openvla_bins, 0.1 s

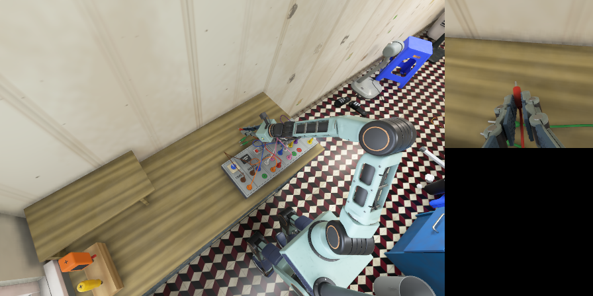R 123 -92 1068, -58 -7 81, 53 -78 32, 11. Base. Camera 952, 4 -47 -88

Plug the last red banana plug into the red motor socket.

136 126 118 143 130 109 0 128 128 128
